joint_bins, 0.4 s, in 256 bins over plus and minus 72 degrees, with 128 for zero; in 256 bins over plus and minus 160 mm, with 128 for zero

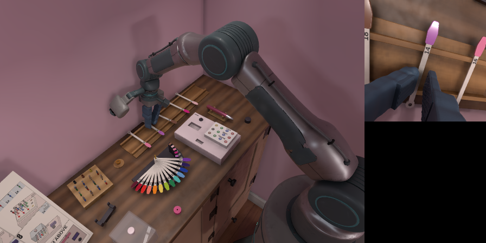R joints 3 52 74 16 55 -13, 703 26 34, 0 22 -97, -2 97 22, 11. Torso joints 217. Camera 112 413 768, 49 -48 -73, -74 -67 -6

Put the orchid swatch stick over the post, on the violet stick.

128 130 128 129 126 127 32 128
